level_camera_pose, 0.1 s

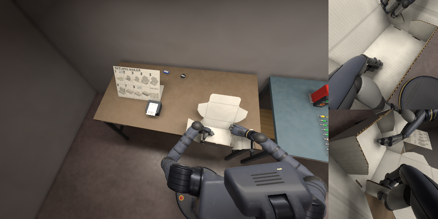R 424 1119 371, 13 83 55, -97 0 23, 0, tips 16 42 122, 23 54 125, 4 55 124, -13 55 122, -27 53 109. L 213 1138 308, 5 87 -50, -65 -35 -67, 96, tips 15 8 123, 21 -106 124, 4 -106 125, -12 -106 122, -28 -103 103. Base. Camera 2022, -9 89 45, 99 10 0
R606780343513583555403500523000t500500500i500500500m500500500r500500500l500500500 L553785327505587450435465433096t500500500i500500500m500500500r500500500l500500500 B500500500

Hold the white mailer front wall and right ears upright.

R606781341516574565403500523000t503529484i497482491m501493497r501495498 L553787326504584446435461435096t497498500r496498500l500498500
